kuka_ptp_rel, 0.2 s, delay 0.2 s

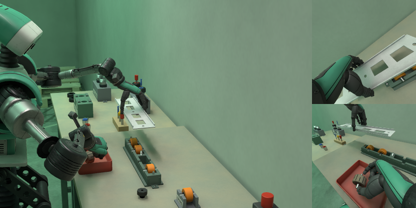R joints 59 59 -89 138 28 -39 89, 309 20 48, -21 58 -79, 94 34 0, 27, tips 15 18 124, 15 75 125, 7 44 69, -10 40 61, -22 40 55. L joints 61 57 -50 116 50 -81 48, 522 205 153, 1 -2 -100, -100 2 -1, 84, tips 15 2 125, 21 -97 125, 4 -97 125, -13 -97 122, -27 -94 108. Torso joints 285. Base. Camera 89 -1733 796, 25 92 -30, 96 -26 1

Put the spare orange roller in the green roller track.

R: PTP_REL {A1 4.01, A2 1.13, A3 -0.03, A4 2.15, A5 3.90, A6 -1.25, A7 0.03}
R: GRIP(27.4)
R: SET_ring({ring_x 0.1, ring_y -1.0, ring_z 0.5})
R: SET_little({little_x -0.3, little_y -0.1, little_z 0.9})
L: GRIP(68.9)
